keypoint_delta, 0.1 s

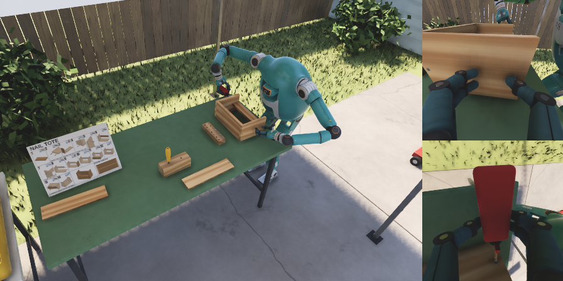R 176 1288 1961, 38 93 4, 79 -34 51, 35, tips 0 -23 143, 12 28 147, -12 29 148. L 412 1285 1517, -61 25 75, 78 4 62, 47, tips 0 31 145, 12 -33 146, -12 -33 146. Base. Camera 1359, 3 68 73, 100 -5 0

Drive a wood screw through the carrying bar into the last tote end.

R504500493517493505493502490t500537480i500466486m500464485 L498501511505499507487498488t500512503i500499500m500500500 B500500500
